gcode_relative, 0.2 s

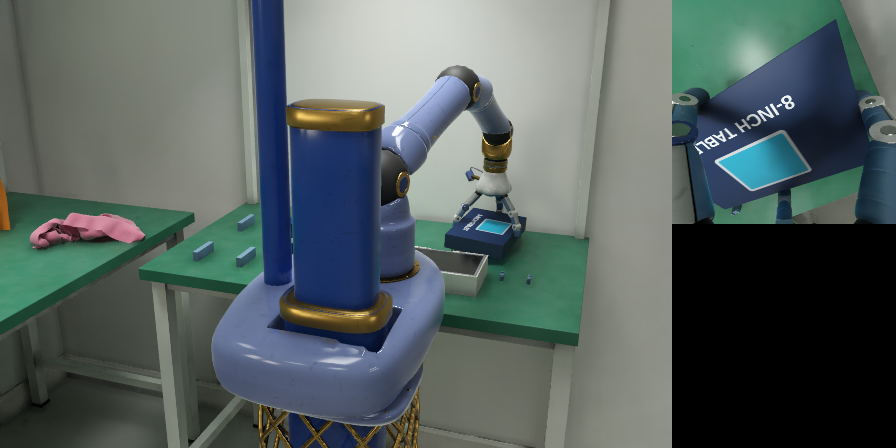R 652 -128 847, 0 1 -100, 39 -92 -1, 142, tips 0 -92 140, 74 42 143, -79 46 140. Base. Camera -1147 -365 1463, 89 33 -32, 34 -94 -1

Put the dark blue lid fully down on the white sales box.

G91 G1 X-12.0 Y0.8 Z14.2 A0.0 B0.0 C-3.9 S142.1
M100 (thumb) -1.0 0.8 0.7
M100 (index) 1.4 -0.2 -0.8
